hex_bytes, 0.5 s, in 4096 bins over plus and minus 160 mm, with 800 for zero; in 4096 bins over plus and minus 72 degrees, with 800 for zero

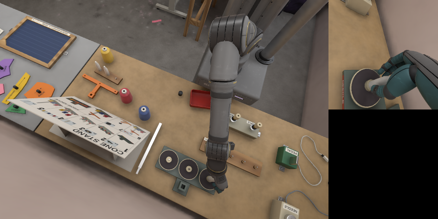R 230 686 -24, -2 100 3, 35 4 -94, 25, tips 12 21 104, 17 58 105, 4 58 106. Base. Camera 761, 5 93 36, 100 -5 0

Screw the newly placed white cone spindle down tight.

7F07F57ED7F57FB2A0B0C800800800800800800800800800800800800
